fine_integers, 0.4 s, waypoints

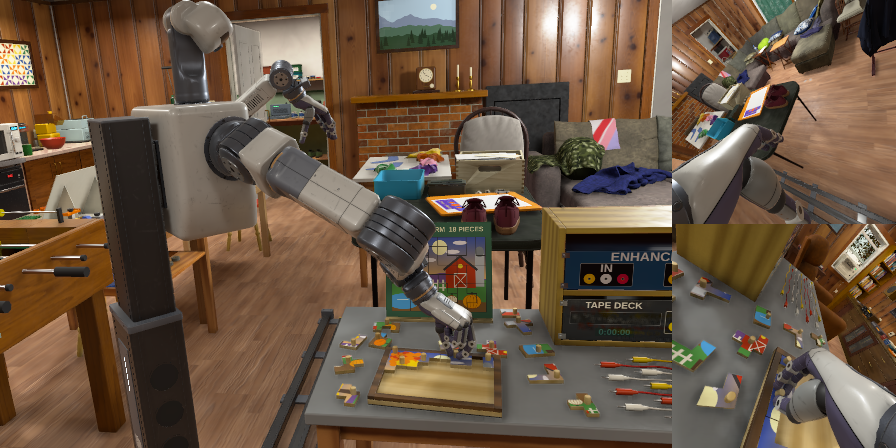R 417 -404 35, 2 -2 -100, 55 -84 3, 5, tips 14 37 124, 24 57 125, 6 57 126, -10 42 60, -21 40 54. L 550 296 447, 0 0 -100, -100 0 0, 96, tips 15 12 123, 21 -106 124, 4 -106 125, -13 -107 122, -28 -104 102. Base. Camera -388 -1172 611, 54 80 -25, 82 -57 -6
41706,-40412,3466,29875,8917,277,531,1436,3676,12449,2422,5685,12545,578,5730,12582,-964,4161,5995,-2138,4006,5405,55001,29595,44650,22214,-22207,17,9600,1508,1203,12308,2107,-10567,12423,401,-10620,12530,-1251,-10691,12154,-2811,-10437,10222,0,0,0

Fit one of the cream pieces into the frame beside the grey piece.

42253,-40347,4975,29796,9256,258,1745,1484,3020,12450,2429,6222,12551,581,6220,12488,-963,4060,6458,-2138,4006,5655,55064,29556,44636,22214,-22206,5,9600,1508,1203,12308,2107,-10567,12423,401,-10620,12530,-1251,-10691,12154,-2811,-10437,10222,-6,4,3
